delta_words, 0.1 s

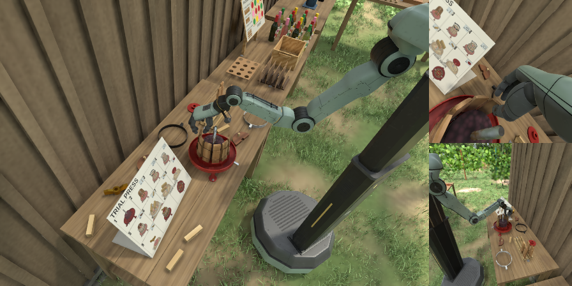R 10 940 893, -4 100 3, -99 -5 9, 22, tips 19 35 149, 31 77 150, 8 77 150, -14 48 79. Base. Camera 1158, 6 75 65, 100 -8 0

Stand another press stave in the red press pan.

R right 3 up 14 away 24 cw 1t500500500i500500500m500500500r500500500 B500500500
